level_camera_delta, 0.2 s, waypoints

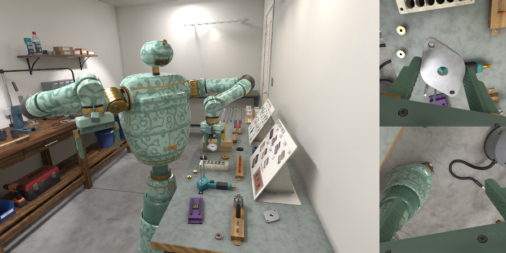R -319 288 708, 0 100 0, -78 0 -63, 110. L 98 430 1049, -1 100 0, 84 0 -55, 57. Base. Camera 613, -1 29 96, 100 4 0

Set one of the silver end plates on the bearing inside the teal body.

R500500500500500500500 L471498457499514501490 B500500500
